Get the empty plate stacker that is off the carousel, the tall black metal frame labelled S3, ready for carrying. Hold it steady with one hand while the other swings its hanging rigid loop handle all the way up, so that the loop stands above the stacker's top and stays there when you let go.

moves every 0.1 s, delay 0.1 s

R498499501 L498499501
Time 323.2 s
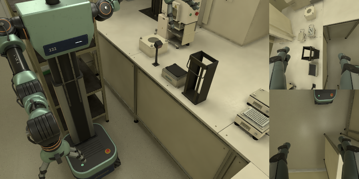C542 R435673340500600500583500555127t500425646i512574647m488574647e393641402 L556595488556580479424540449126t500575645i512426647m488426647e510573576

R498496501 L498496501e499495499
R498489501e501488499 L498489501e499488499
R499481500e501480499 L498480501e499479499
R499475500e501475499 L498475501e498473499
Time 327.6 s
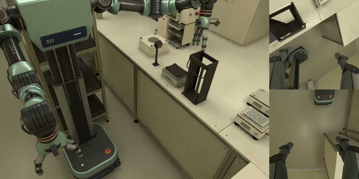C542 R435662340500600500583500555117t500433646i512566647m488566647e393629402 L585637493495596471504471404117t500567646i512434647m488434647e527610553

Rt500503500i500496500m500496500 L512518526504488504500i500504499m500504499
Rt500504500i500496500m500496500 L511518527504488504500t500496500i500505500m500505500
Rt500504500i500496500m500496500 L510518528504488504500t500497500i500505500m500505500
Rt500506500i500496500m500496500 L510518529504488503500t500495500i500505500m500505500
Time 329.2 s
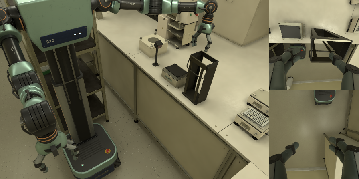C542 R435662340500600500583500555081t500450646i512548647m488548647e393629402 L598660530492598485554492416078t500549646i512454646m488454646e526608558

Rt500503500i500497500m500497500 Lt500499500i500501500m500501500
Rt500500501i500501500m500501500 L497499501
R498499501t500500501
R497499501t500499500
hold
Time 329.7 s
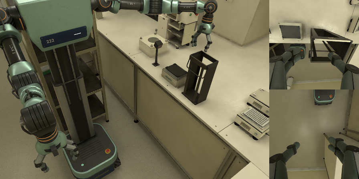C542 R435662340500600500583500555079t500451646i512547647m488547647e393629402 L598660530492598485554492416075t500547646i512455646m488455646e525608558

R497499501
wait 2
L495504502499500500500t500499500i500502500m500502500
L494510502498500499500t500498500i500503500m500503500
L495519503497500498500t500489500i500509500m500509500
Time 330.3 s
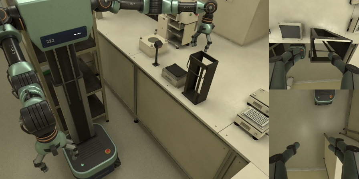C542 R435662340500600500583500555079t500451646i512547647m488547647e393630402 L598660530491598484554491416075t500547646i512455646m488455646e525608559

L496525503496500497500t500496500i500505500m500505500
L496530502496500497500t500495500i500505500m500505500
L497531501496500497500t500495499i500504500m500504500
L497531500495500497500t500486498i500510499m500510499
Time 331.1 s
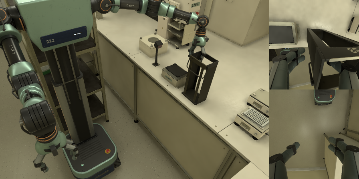C542 R435662340500600500583500555079t500451646i512547647m488547647e393630402 L597683530498596473553479418047t500532645i512468646m488468646e522612564

L497508501499500499500t500494499i500505499m500505499
Lt500486497i500511498m500511498
Lt500498500i500502500m500502500
Lt500505502i500497502m500497502
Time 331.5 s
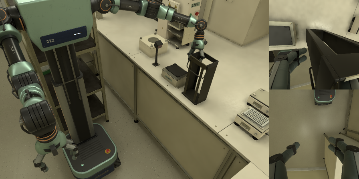C542 R435662340500600500583500555079t500451646i512547647m488547647e393630402 L597688530499596472553477419033t500525644i512474645m488474645e521615564

Lt500500503i500501502m500501502
Lt500498501
Lt500495500i500505500m500505500
Lt500494500i500505500m500505500
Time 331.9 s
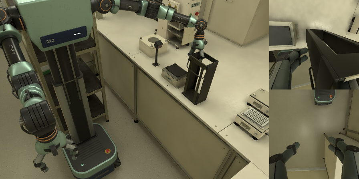C542 R435662340500600500583500555079t500451646i512547647m488547647e393630402 L597688530499596472553476419030t500523646i512476647m488476647e521615564

Li500505500m500505500
Lt500495500i500505500m500505500
Lt500495500i500505500m500505500
Lt500495500i500505500m500505500
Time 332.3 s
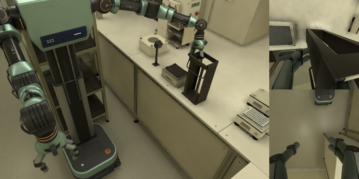C542 R435662340500600500583500555079t500451646i512547647m488547647e393630402 L597688530499596472553477419019t500518646i512482647m488482647e521615564

Lt500495500i500505500m500505500
Lt500495500i500505500m500505500
Lt500495500i500505500m500505500
Lt500495500i500505500m500505500
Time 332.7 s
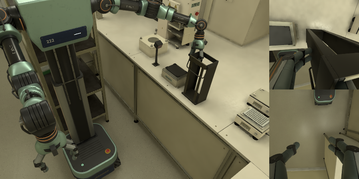C542 R435662340500600500583500555079t500451646i512547647m488547647e393630402 L597688530499596472553477419007t500512646i512487647m488487647e521615564

Li500501500m500501500
Lt500494496i500506497m500506497
Lt500485492i500513494m500513494
Lt500477486i500519490m500519490
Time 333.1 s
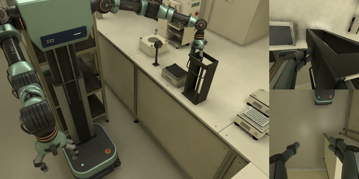C542 R435662340500600500583500555079t500451646i512547647m488547647e393630402 L597688530499596472553477419002t500508646i512489647m488489647e521615564

L498498501498500498500
L498498501495499496500i500519491m500519491
L497496501495499496500
L497495501
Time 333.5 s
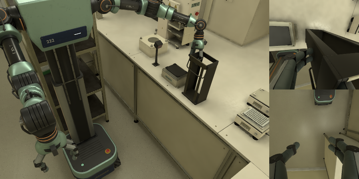C542 R435662340500600500583500555079t500451646i512547647m488547647e393630402 L597688530501595469553473420000t500507645i512491646m488491646e521612566

L499492498
L501486495499501500500
L503482491499503500500
L504482489498503499500
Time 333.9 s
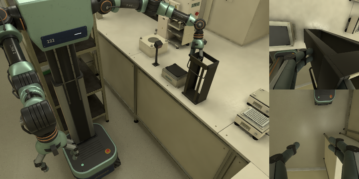C542 R435662340500600500583500555079t500451646i512547647m488547647e393630402 L598687529502595468553472420000t500507645i512490646m488490646e521610567

L504482488498503499500
L502485491498503499500
L500489493i500521490m500517492
hold
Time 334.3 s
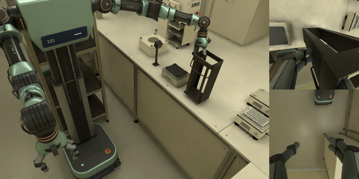C542 R435662340500600500583500555079t500451646i512547647m488547647e393630402 L600682525500595468549472418000t500507645i512489647m488492646e522614561

hold
hold
L497495501497500498500
hold
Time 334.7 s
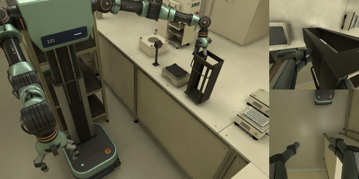C542 R435662340500600500583500555079t500451646i512547647m488547647e393630402 L601681524500595468549472417000t500507645i512489647m488492646e523615561

R500500500500500498500t500503500i500498500m500498500 L499493498497501499500
R507502500499499495500t500509500i500494500m500494500 L501490492497502499500
R515506500499497491500t500505500i500495500m500495500 L504488482497504499500
R524509502499496488500t500499500i500499500m500499500 L507486474498506499500
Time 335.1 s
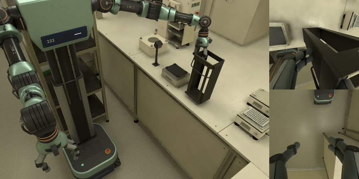C542 R437662340503600499583498556074t500454646i512545647m488545647e393630402 L601681523500594466548471417000t500507645i512489647m488492646e523616559

R528510504500496486500t500507499i500493499m500493499 L507485463498508499500
R528510507501497485500t500503500i500497500m500497500 L505484455498509499500
R527508510503497485500t500505500i500496500m500496500 L502483449498510499500
R525506513504497485500 L497482446498509499500
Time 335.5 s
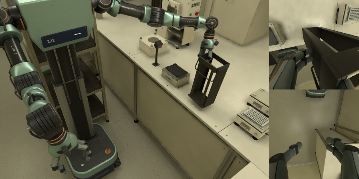C542 R449666341521598500578483560062t500460645i512539646m488539646e393632404 L605677509496594467539471413000t500507645i512489647m488492646e528619541

R525506515505497485500t500505500i500495500m500495500 L491482445498509499500
R525505517505498485500i500495500m500495500 L486482445498508499500
R525503518506498485500t500505500i500495500m500495500 L481483448498507499500
R524501519506499485500t500505500i500495500m500495500 L477484450498506499500
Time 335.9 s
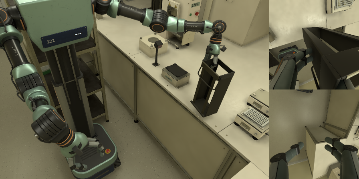C542 R462669347540591508571464561055t500464646i512536647m488536647e393635406 L604672486492594468528471408000t500507645i512489647m488492646e530617524

R523500519507499486500t500506499 L473485451497505499500
R521499519508499486500t500502500i500499500m500499500 L470485452497504499500
R520498519508500486500t500505500i500495500m500495500 L467485453497504499500
R519497518508501486500i500495500m500495500 L464485454
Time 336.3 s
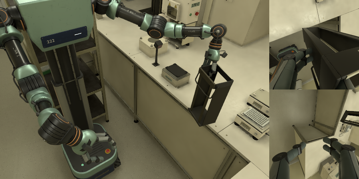C542 R473670354557581517561445557046t500469645i512532647m488532647e394638409 L594668465490594468521471407000t500507645i512489647m488492646e527622516

R517495517508501486500t500505500i500495500m500495500 L463486457497502500500i500523489m500516492
R517495517509501486500t500501500i500499500m500499500 L461486457497502500500
R516493516509502487500t500508498i500494499m500494499 L461486460498502500500
R515493516510502487500t500501500i500499500m500499500 L458486460
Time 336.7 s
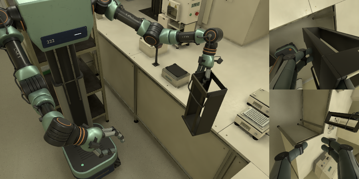C542 R482668361571566525549428549037t500474645i512527647m488527647e393641411 L580664447489594468517471406000t500507645i512489647m488492646e522629509

R513492515510502487500t500507499i500495499m500495499 L457486461497501500500
R512491512510503488500t500497501i500500501m500500501 L457487462497501500500
R511490512510504488500 L456487462
R509490511510504488500 L457487463
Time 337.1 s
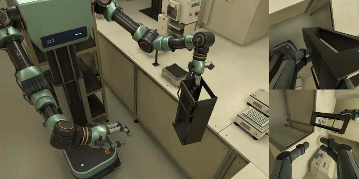C542 R490665367582548531537414536028t500478645i512523646m488523646e393643414 L564660430489594469516471406000t500507645i512489647m488492646e515634499

R508490510510504488500 L457486463
R508490509510504489500 L457486464497501500500
R507490508511504490500 L458487465
R506490506511504490500 L460488469
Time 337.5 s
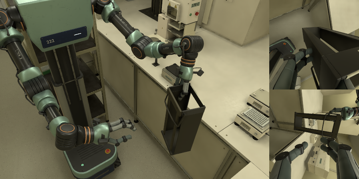C542 R494661371590529531524405521033t500475645i512525647m488525647e393646417 L547657414489594469515471406000t500507645i512489647m488492646e506637487

R505491505511504490500 L466489473
R503492504509504492500 L472490478
R502493504507503494500 L478491483498500500500
R500494503505502495500 L483493490
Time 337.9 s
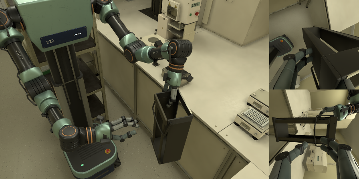C542 R498658372595513529512401505033t500474645i512525647m488525647e393648419 L533654401488594468515470406000t500507645i512489647m488492646e498636477

R499496502503502497500 L489494494
L495494498
hold
L498495502
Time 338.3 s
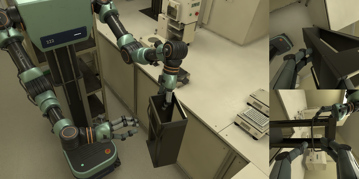C542 R498657372596507527508400500033t500474645i512525647m488525647e393649420 L529653397488594469515471406000t500507645i512489647m488492646e495635474

hold
R498498502
hold
R498497503 L497494502
R498496503 L496493503
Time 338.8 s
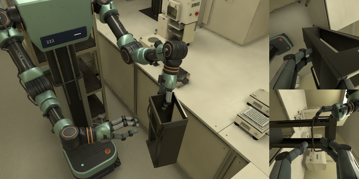C542 R498657372596507527508400500033t500474645i512525647m488525647e393649420 L529653398488594469515471406000t500507645i512489647m488492646e494635474

hold
R497497503
hold
hold
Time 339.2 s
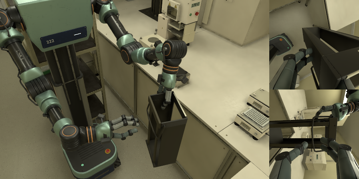C542 R498656373596507527508400500033t500474645i512525647m488525647e393649420 L528653398488594469515471406000t500507645i512489647m488492646e494636474

R505499503
R513499506
R520498508500500499500
R524499510
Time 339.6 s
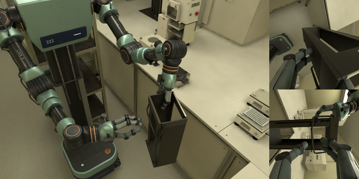C542 R502657374596507527507400500033t500474645i512525647m488525647e394648420 L528653398488594469515471406000t500507645i512489647m488492646e494636474

R526498510501500499500
R525498510
R520497508 Li500523488m500515493
R513495506
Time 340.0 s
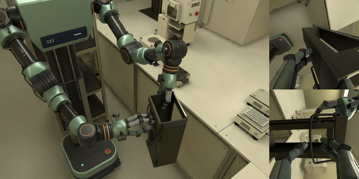C542 R514657377596506528506400498033t500474645i512525647m488525647e402640418 L528653398488594469515471406000t500507645i512489647m488492646e494636474

R505493504
R499491503
R492492502
R486492501
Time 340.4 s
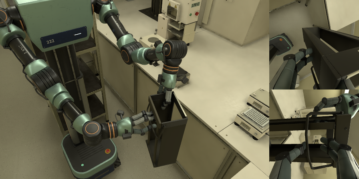C542 R517655377596506528507400499033t500474645i512524647m488524647e405636417 L528653398488594469515471406000t500507645i512489646m488492646e494636474

R481490499500500501500m500501499
R478487498
R477484497
R477480497499499500500
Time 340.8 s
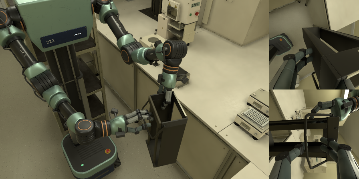C542 R510652376596507527508400498034t500474645i512524647m488525646e401642420 L528653398488594469515471406000t500507645i512489646m488492646e494636474

R479476497499499501500
R480472497
R484471498500500501500
R488469499
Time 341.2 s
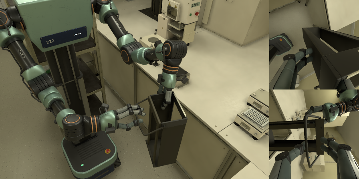C542 R503642374596509528509400499034t500474645i512524647m488525646e397646420 L528653398488594469515471406000t500507645i512489646m488492646e494636474

R492468500
R494469501499500501500
R498469501
R502469502t500501500
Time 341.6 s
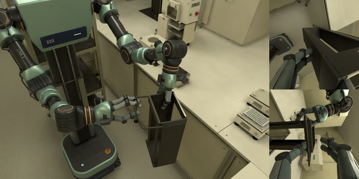C542 R500630373596511527511401500034t500474646i512524647m488525646e396645419 L528653398488594469515471406000t500507645i512489646m488492646e494636474

R507471503500500501500
R510474504
R514477505
R515480505499500501500
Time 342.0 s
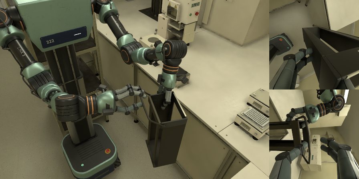C542 R504620374595512528512401500033t500474646i512524647m488525646e400640417 L528653398488594469515471406000t500507645i512489646m488492646e494636474

R516484506
R516487506
R516489506500500501500
R516490506
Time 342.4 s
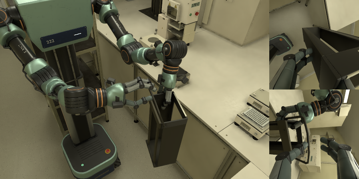C542 R512614375595513528513401501033t500475646i512524647m488525646e406634416 L528653398488594469515471406000t500507645i512489646m488492646e494636474

R513494505
R511496505
R509496505
R508497504
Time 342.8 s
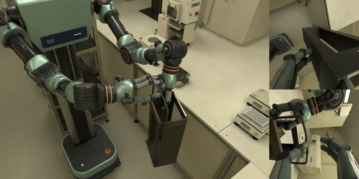C542 R519612377595514528514401501033t500475646i512524647m488525646e409628416 L528653398488594469515471406000t500507645i512489646m488492646e494636474

R505498503
R502498503500500501500
R500499503
R497498502
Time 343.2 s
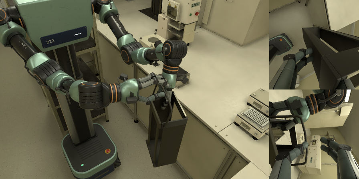C542 R522612377595515528515401501033t500475646i512524647m488525646e411626416 L528653398488594469515471406000t500507645i512489646m488492646e494636474

R493498501
R488497500
R481497498
R474497497
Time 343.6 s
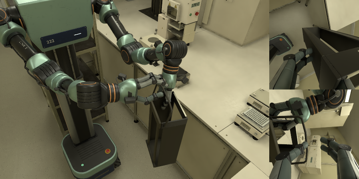C542 R520612377595515528515401501033t500475646i512524647m488525646e411626416 L528653398488594469515471406000t500507645i512489646m488492646e494636474

R469497495
R467496494
R470496494
R476497496 Li500524487
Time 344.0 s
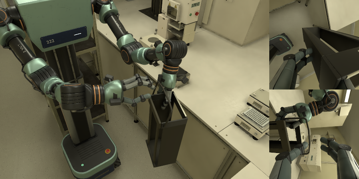C542 R508611374595515528515401501033t500475646i512524647m488525646e405633415 L528653398488594469515471406000t500507645i512489646m488492646e494636474

R485498499
hold
hold
hold
